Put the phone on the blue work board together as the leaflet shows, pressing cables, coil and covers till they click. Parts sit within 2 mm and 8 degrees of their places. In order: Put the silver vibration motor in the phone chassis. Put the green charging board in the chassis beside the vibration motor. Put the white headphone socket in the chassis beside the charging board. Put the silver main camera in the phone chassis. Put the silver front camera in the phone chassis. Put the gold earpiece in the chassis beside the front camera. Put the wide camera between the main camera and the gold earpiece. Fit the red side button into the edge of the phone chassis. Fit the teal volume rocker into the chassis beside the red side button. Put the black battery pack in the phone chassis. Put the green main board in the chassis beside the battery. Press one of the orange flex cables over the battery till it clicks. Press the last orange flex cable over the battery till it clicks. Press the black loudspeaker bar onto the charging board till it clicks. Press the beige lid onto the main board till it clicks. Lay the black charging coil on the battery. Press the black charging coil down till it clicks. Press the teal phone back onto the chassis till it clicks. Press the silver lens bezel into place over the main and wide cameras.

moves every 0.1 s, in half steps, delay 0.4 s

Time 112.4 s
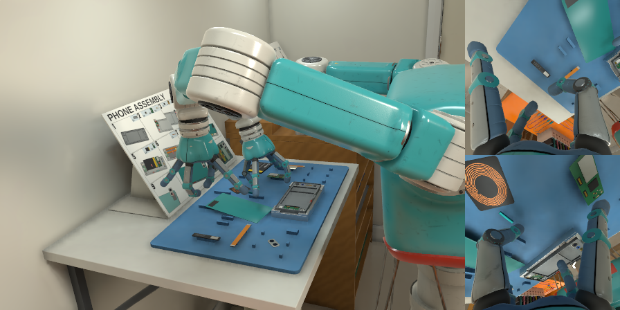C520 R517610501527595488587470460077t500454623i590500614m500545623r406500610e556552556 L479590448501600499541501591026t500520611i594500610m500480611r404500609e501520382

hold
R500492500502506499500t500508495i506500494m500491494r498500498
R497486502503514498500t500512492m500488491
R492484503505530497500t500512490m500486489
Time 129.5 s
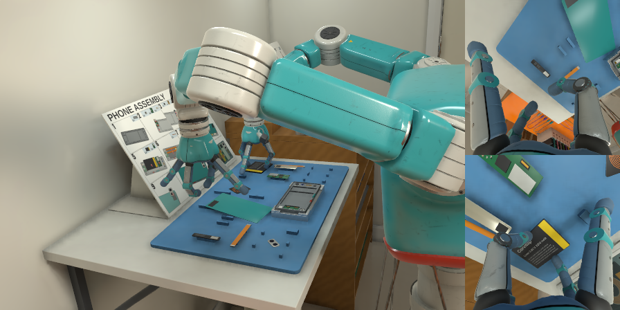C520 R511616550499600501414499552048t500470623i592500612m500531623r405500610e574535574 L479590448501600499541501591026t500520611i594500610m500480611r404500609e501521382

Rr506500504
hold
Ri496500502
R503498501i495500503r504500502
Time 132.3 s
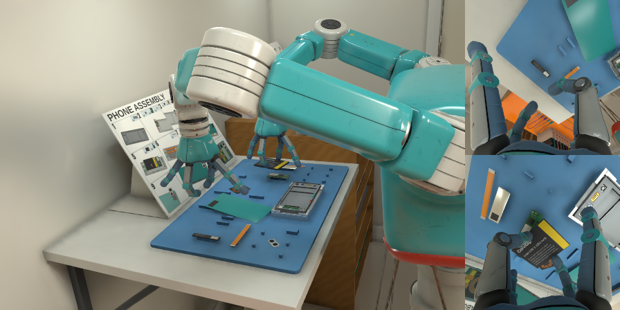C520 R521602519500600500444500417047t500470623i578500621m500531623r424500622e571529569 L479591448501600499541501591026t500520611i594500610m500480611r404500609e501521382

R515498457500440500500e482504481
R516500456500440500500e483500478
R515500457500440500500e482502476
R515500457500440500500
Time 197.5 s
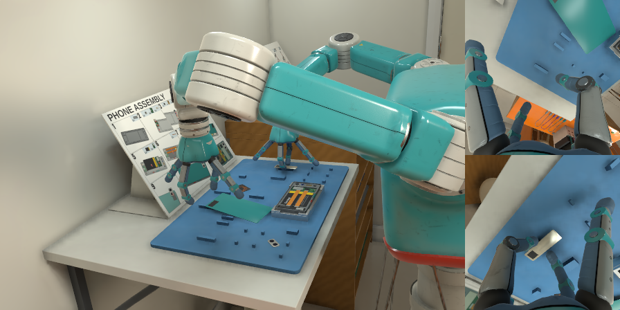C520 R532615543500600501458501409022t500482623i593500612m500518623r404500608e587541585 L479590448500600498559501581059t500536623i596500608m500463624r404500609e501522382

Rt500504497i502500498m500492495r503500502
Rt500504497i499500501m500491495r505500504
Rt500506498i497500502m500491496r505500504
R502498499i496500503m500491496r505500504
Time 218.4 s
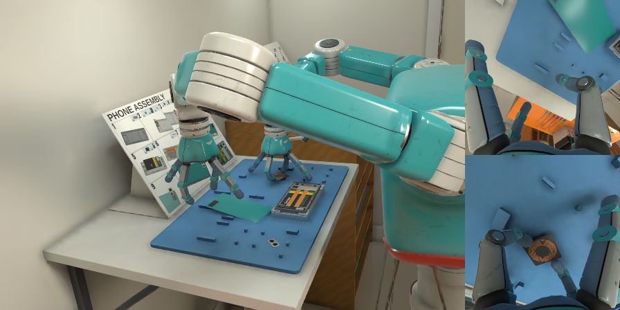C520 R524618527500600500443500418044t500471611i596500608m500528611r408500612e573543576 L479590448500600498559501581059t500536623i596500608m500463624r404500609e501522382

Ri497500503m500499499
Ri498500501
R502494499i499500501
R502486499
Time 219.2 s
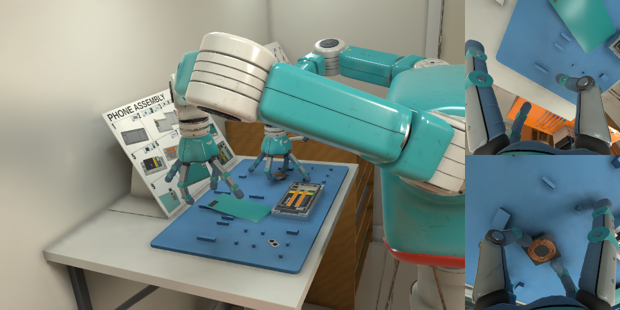C520 R524618527500600500443500418042t500471611i591500613m500526611r408500612e573543576 L479590448500600498559501581059t500536623i596500608m500463624r404500609e501522382

R507474450500484500500i499500501m500497500e479480476
R511482426500476500500
R515488406500472500500m500499500
R518494397500468500500
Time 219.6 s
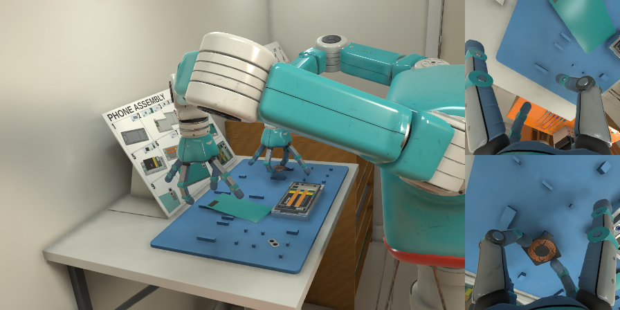C520 R525611527500600500444500417042t500471611i590500613m500526611r409500613e574540576 L479590448500600498559501581059t500536623i596500608m500463624r404500609e501522382

R517496395500468500500
R516500398500468500500m500497499
R514506409500472500500e457500432
R512510425498476501500
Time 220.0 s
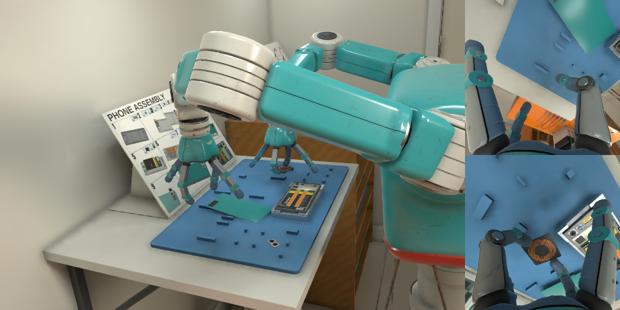C520 R527607512500600500458500409042t500471611i590500614m500526611r410500614e568537569 L479590448500600498559501581059t500536623i596500608m500463624r404500609e501521382

R510512446498482501500
R506512470500490500500m500499499
R503512486500496500500
R501510494
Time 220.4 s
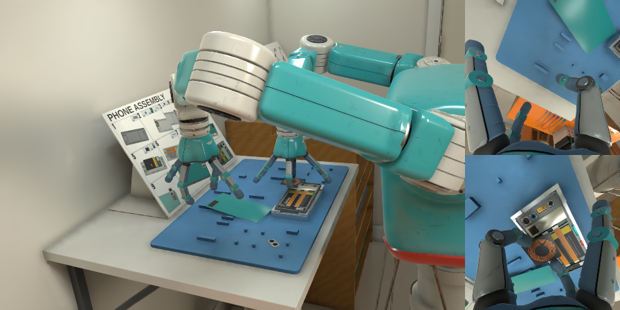C520 R530608490500600501480501402042t500471611i590500614m500526611r410500614e558538555 L479591448500600498559501581059t500536623i596500608m500463624r404500609e501521382

R502506499t500501500m500497499
R502504499
hold
Rm500499499
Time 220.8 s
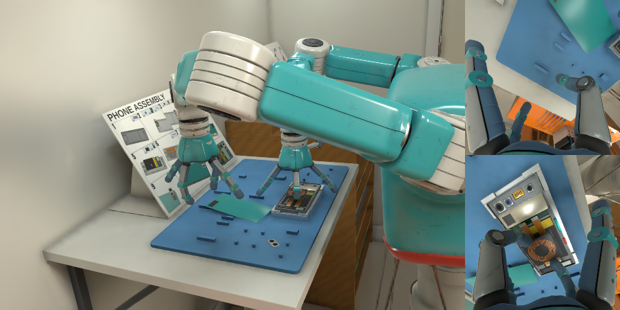C520 R531611482500600500489500401042t500471611i590500614m500526611r410500614e554539548 L479590448500600498559501581059t500536623i596500608m500463624r404500609e501521382

hold
hold
R503500501500498500500
R503502501500496500500
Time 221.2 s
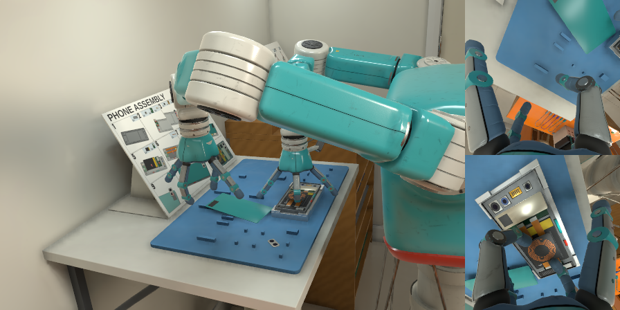C520 R531613482500600500489500401042t500471611i590500614m500526611r410500614e554540548 L479590448500600498559501581059t500536623i596500608m500463624r404500609e501521382

R503504501500496500500
R502502499
R502500499
R502500499
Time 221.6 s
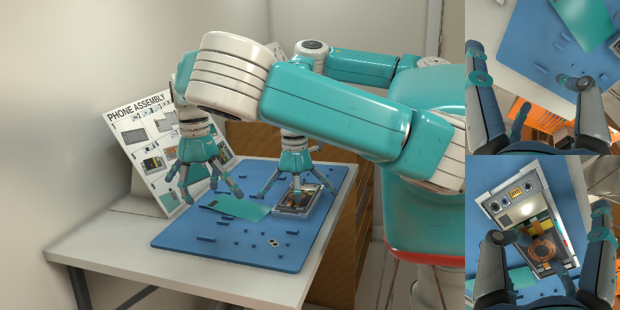C520 R531613482500600500490500400042t500471611i590500614m500526611r410500614e554540548 L479590448500600498559501581059t500536623i596500608m500463624r404500609e501521382

hold
hold
Rm500497500
Ri501500499
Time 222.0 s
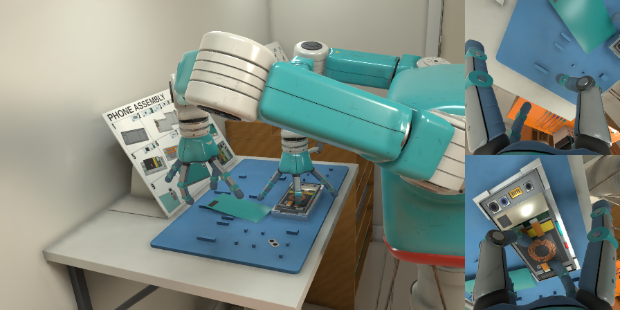C520 R531614482500600500491500400042t500471611i590500614m500526611r410500614e554541548 L479590448500600498559501581059t500536623i596500608m500463624r404500609e501521382

Rm500498500r497500497
Rt500500501i503500498m500500501
Rt500498502i505500496m500504502r494500495
Rt500496503i505500496m500507503
Ri503500497m500508503
Rt500496502i503500497m500507503
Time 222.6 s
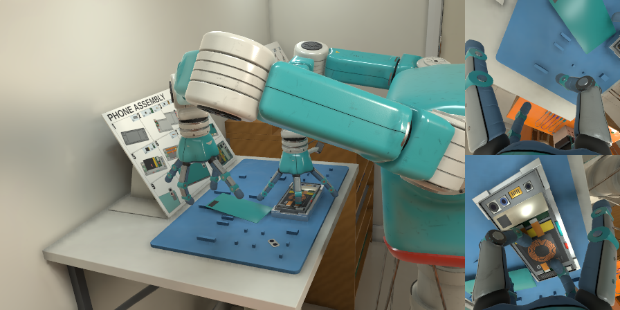C520 R531614482500600500491500400042t500471611i590500613m500526611r410500614e554541548 L479590448500600498559501581059t500536623i596500608m500463624r404500609e501521382

Rm500507502
Rt500496501i502500498m500507502
Rt500496501m500507502
R500500500m500507503
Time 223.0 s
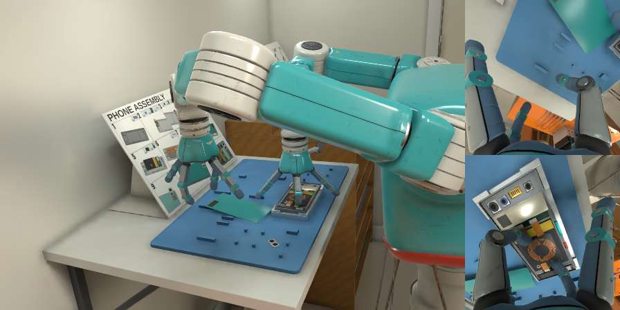C520 R531614482500600500491500400047t500469612i593500611m500530612r405500609e554541548 L479590448500600498559501581059t500536623i596500608m500463624r404500609e501521382

R502496499t500497501i502500498
R502492499
R502486499t500500501i502500498
R502476499t500502500i504500496
R503472501m500497499
R501474502
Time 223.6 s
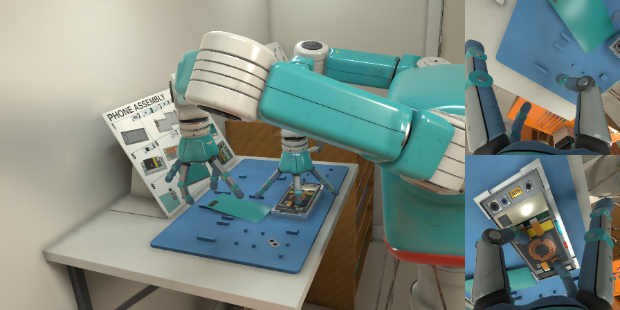C520 R531613482500600500491500400055t500466613i592500612m500534614r404500609e554541548 L479590448500600498559501581059t500536623i596500608m500463624r404500609e501521382

R500480500m500496498
hold
hold
Rm500499500
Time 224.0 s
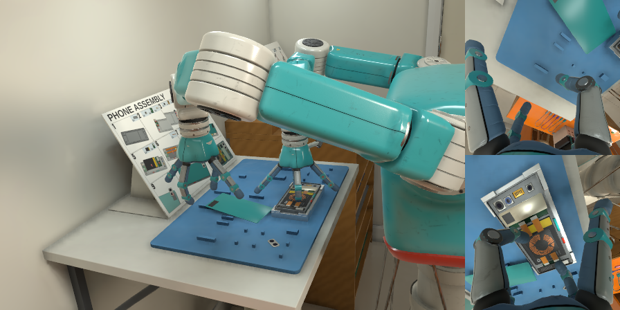C520 R532610482500600500491500400058t500467614i592500613m500538615r404500609e554539549 L479590448500600498559501581059t500536623i596500608m500463624r404500609e501521382

hold
R502496499i503500497
Rt500495504m500505504
Rt500486509m500517510
Rt500470510i506500495m500528510
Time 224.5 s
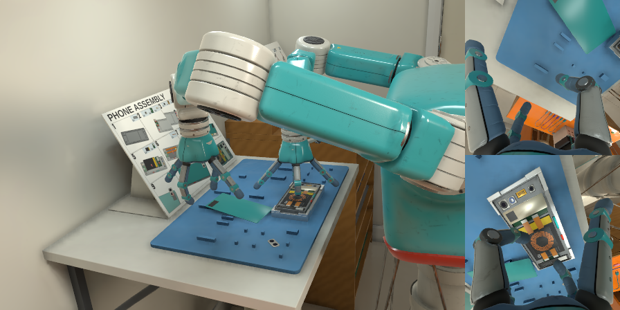C520 R531607482500600500491500400054t500467613i592500612m500534614r404500609e555538549 L479590448500600498559501581059t500536623i596500608m500463624r404500609e501521382

Rt500470507m500533506
Rt500474501m500524501
Ri502500498m500514499
hold
hold
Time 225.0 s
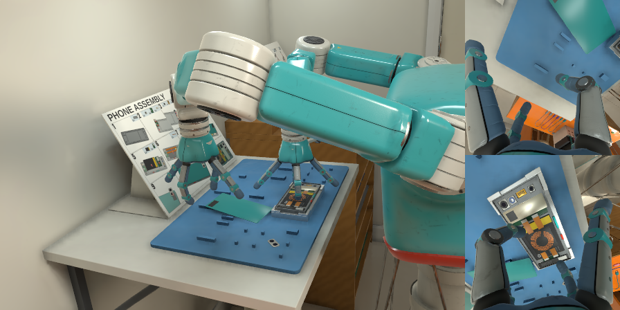C520 R531607482500600500491500400093t500447624i593500611m500553624r404500609e555538549 L479590448500600498559501581059t500536623i596500608m500463624r404500609e501521382

Rt500505501m500500499
Rt500516503m500491502
Rt500532506m500480505
Rt500532505m500480505
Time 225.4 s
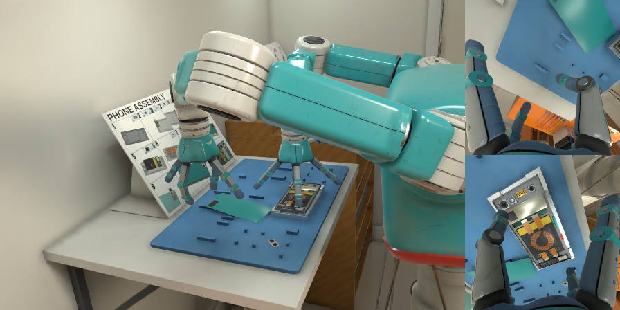C520 R531607482500600500491500400126t500428623i596500609m500573623r404500609e555538549 L479590448500600498559501581059t500536623i596500608m500463624r404500609e501521382

Rt500532501m500480504
Rt500525497m500480501
Rt500517496m500480500
Rt500513495m500480499
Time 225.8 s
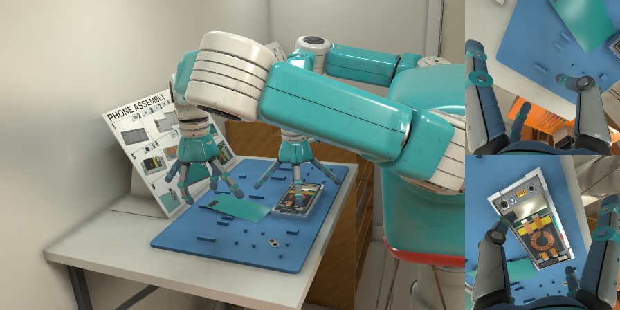C520 R531607482500600500491500400111t500442626i596500608m500566625r404500609e555538549 L479590448500600498559501581059t500536623i596500608m500463624r404500609e501521382

Rm500480497
Rt500504498m500482496
Rm500486496
hold
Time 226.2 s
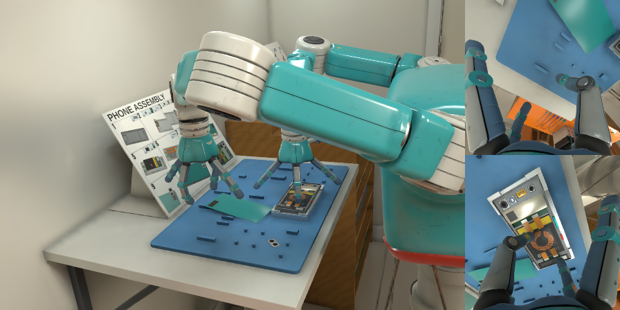C520 R531607482500600500491500400048t500478626i596500608m500539628r404500609e555538549 L479590448500600498559501581059t500536623i596500608m500463624r404500609e501521382

Rm500496498
R501504502m500498499
R502510503
R504510502
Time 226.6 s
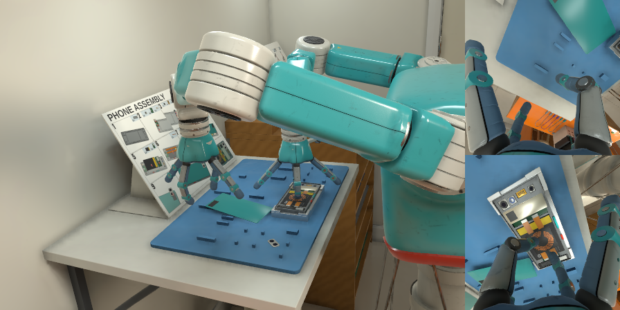C520 R531607482500600500491500400024t500483623i596500608m500521625r404500609e555538549 L479590448500600498559501581059t500536623i596500608m500463624r404500609e501521382

R503508501
R502506499
R502504499
R500504500
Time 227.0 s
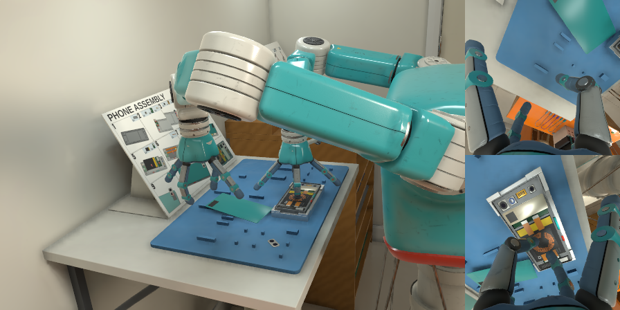C520 R531609482500600500491500400020t500483623i596500608m500517623r404500609e555539549 L479590448500600498559501581059t500536623i596500608m500463624r404500609e501521382

R500508500
R500512500
R500516500
R502518499t500501500
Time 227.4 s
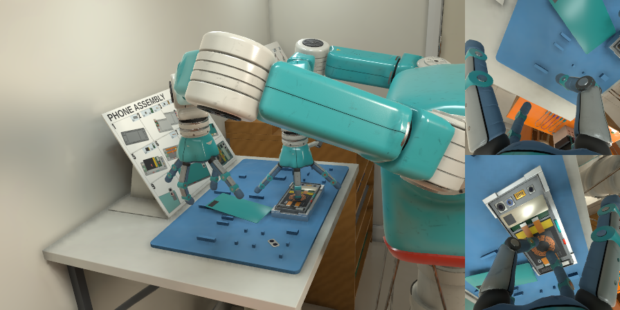C520 R532610482500600500491500400020t500483623i596500608m500517623r404500609e554540549 L479590448500600498559501581059t500536623i596500608m500463624r404500609e501521382

R500522500
Rt500502501m500501502
hold
R500524500 L498498501
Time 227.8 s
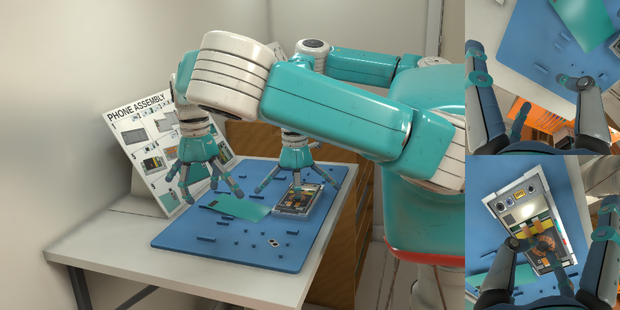C520 R532611482500600500491500400020t500483623i596500608m500516623r404500609e554540549 L479590448500600498559501581059t500536623i596500608m500463624r404500609e501521382

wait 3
R500516500t500500499m500501500
R500508500t500500499m500499500
R502500499t500499500m500501500
R503490501
R503482501e503484498
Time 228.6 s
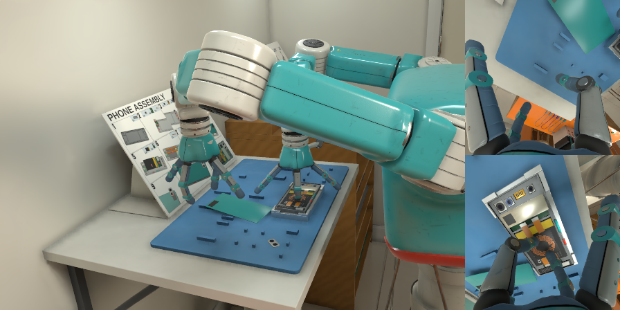C520 R532611482499600501491500400020t500483623i596500608m500516623r404500609e554540549 L479590448500600498559501581059t500536623i596500608m500463624r404500609e501522382

R502480499
R500486500
hold
hold
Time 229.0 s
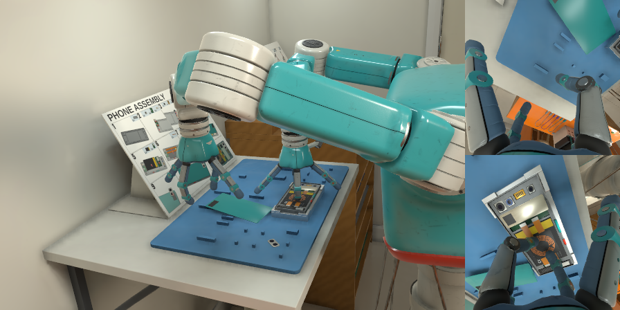C520 R532610483500600500491500400021t500482623i596500608m500516623r404500609e554540549 L479590448500600498559501581059t500536623i596500608m500463624r404500609e501522382

Rm500501500
R502496499 Lt500504500m500497500
R503486505 Lt500506500m500494500
R504472514 Lt500506500
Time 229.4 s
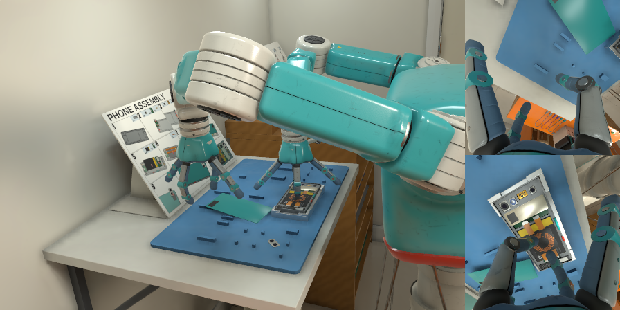C520 R531608483500600500491500400022t500482623i596500608m500517623r404500609e555537549 L479590448500600498559501581059t500536623i596500608m500463624r404500609e501522382

R507462536
R510458563 L503498501
R512460583 L509498513
R514468594 L516502528
R516472597e565488572 L528508549502500499500
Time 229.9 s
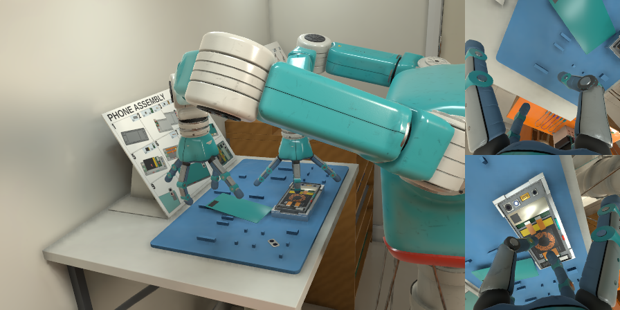C520 R532605484500600500491500400022t500482623i596500608m500518623r404500609e556536551 L479590448500600498559501581068t500541623i596500608m500459624r404500609e501522382

R516476600e569492567 L538514568502500496500
R514480601e574494564 L544522581502500496500
R516482600 L546530584502500496500
R516484600 L545540583504500495500
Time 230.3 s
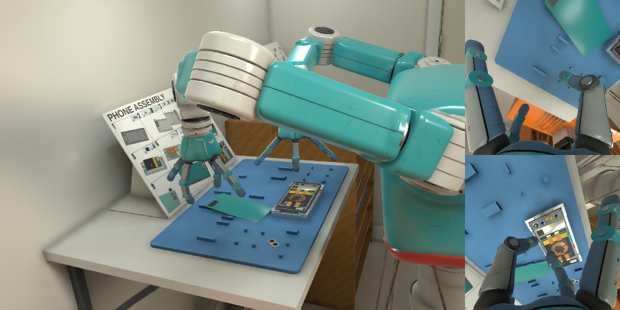C520 R534597501500600500491500400022t500482623i596500608m500518623r404500609e566533565 L480591451500600498559501581071t500542623i596500608m500458624r404500609e501522384

R515486598 L542548575506500494500e500528569
R514488601 L533552557
R514488601 L522548536503500498500
R515488598 L511538517
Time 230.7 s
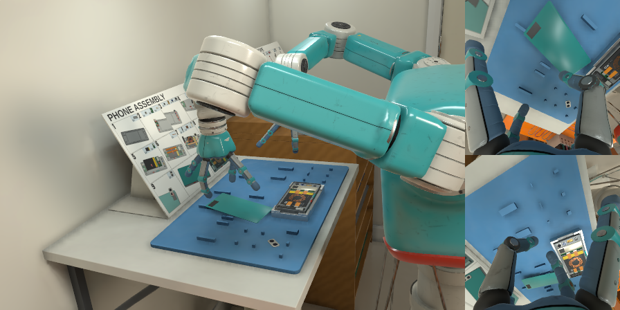C520 R536593523500600500491500400022t500482623i596500608m500518623r404500609e582531579 L489596468503600500559499581071t500542623i596500608m500458624r404500609e499524399

R512492590 L503526505
R511494574e544498512 L502516499
R509494557 L501510497
R507494539 L501506497
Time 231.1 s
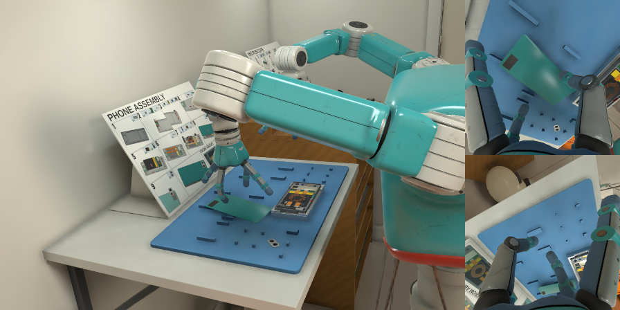C520 R539591545500600500491500400022t500482623i596500608m500518623r404500609e597533588 L495607481506600502559495581071t500542623i596500608m500458624r404500609e499530412

R505496526
hold
R501496502
hold
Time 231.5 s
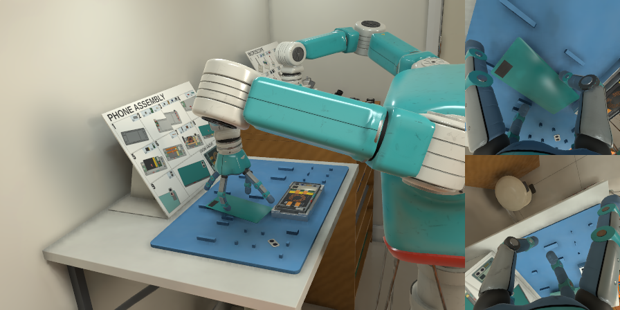C520 R541590562500600500491500400022t500482623i596500608m500518623r404500609e607533591 L496612482506600503559494581071t500542623i596500608m500458624r404500609e499533413

hold
R502498499 L502502499501502502500
L502508499
L502510499501502502500
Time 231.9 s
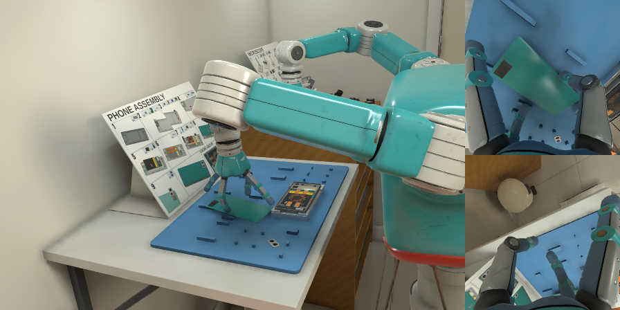C520 R542590565501600500491500400022t500482623i596500608m500518623r404500609e609534592 L496612482506600503559494581071t500542623i596500608m500458624r404500609e499533413

L502508499
L502506499
hold
L502500499
hold
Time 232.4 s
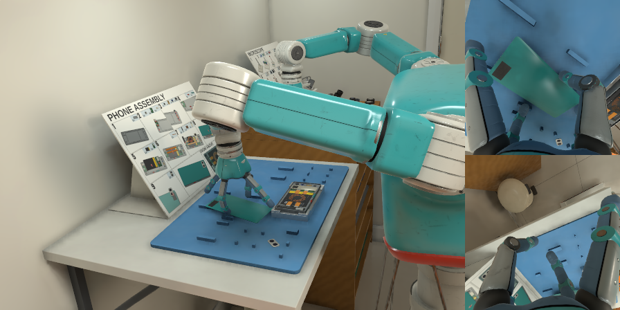C520 R542590565501600500491500400022t500482623i596500608m500518623r404500609e609534592 L496614482505600503560494580071t500542623i596500608m500458624r404500609e498534413

hold
hold
Lt500496500m500504500
Lt500488500m500512500
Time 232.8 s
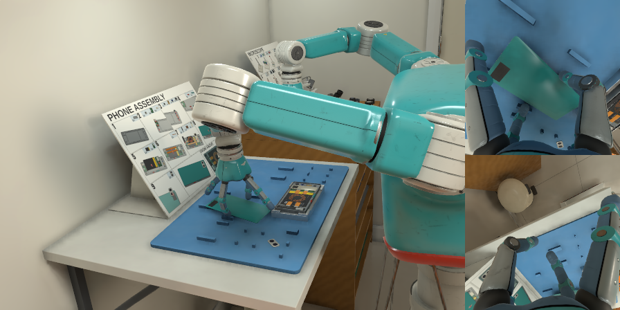C520 R542590565501600500491500400022t500482623i596500608m500518623r404500609e609534592 L496615482505600503560494580070t500542623i596500608m500458623r404500609e498535413

Lt500488500
Lt500499499m500502499
Lt500495499i498500502m500508498r502500502
Lt500493497i495500504m500513496r505500504
Lm500512497
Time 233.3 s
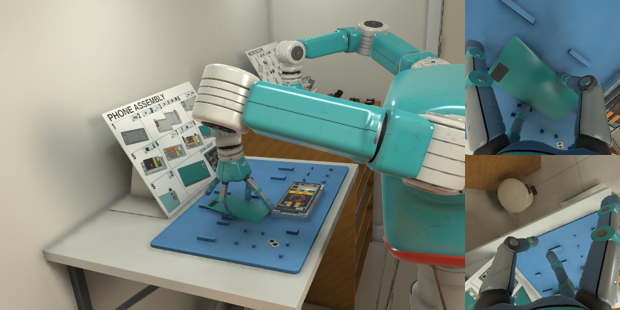C520 R542590565501600500491500400022t500482623i596500608m500518623r404500609e609534592 L496615481505600503560494580062t500538624i596500608m500462624r404500609e498535413

Li495500504r505500504
Li495500504r505500504
Li495500504r505500504
Li494500504r506500504
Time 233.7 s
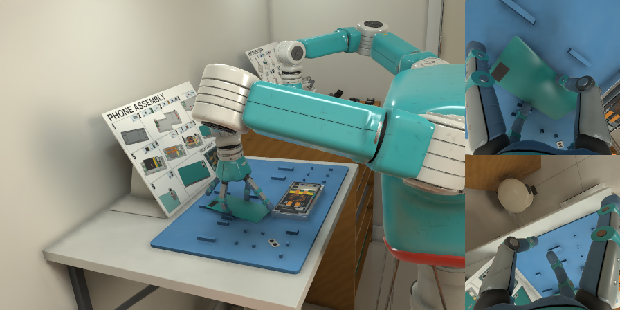C520 R542590565501600500491500400022t500482623i596500608m500518623r404500609e609534592 L496615481505600503560494580058t500535623i593500611m500464623r408500612e498535413

Li494500504r506500504
L503496501i494500504r506500504
L503494501i494500503r506500503
L502486499i494500503
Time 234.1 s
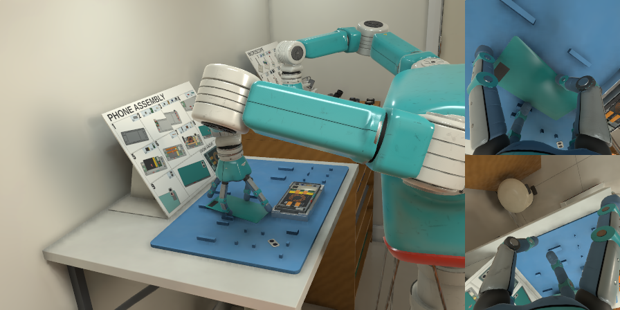C520 R542590565501600500491500400022t500482623i596500608m500518623r404500609e609534592 L496615481505600503560494580058t500535623i587500615m500464623r413500616e498535413

L502478499
L500466500i495500502r504500502
L502460499500502500500
L512464499501510502500
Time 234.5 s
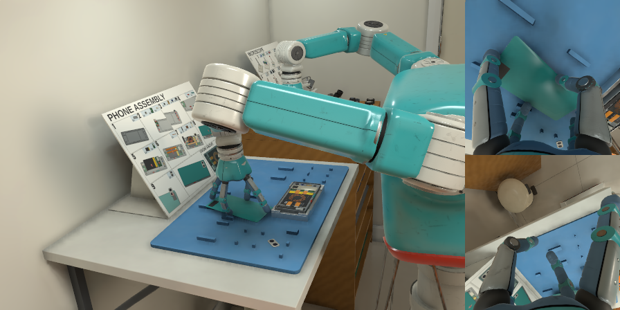C520 R542590565501600500491500400022t500482623i596500608m500518623r404500609e609534592 L496614482505600503560494580058t500535623i580500620m500464623r420500620e498534413

L524474501499522503500
L537480502498538504500
L550486503498550504500
L556490501497556502500
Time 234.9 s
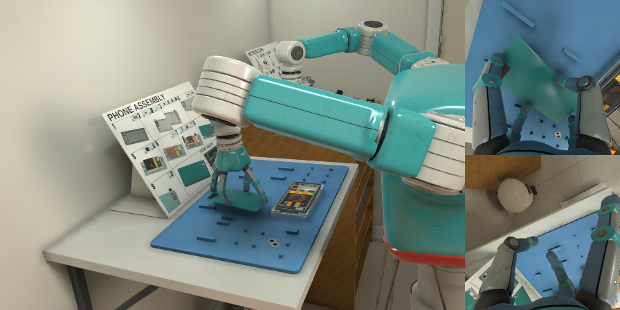C520 R542590565501600500491500400022t500482623i596500608m500518623r404500609e609534592 L496608482505600504561494579058t500535623i576500621m500464623r423500621e499532412

L557492503497558502500e509490518
L557494503497558502500
L559494502497558502500
L559496502497560502500
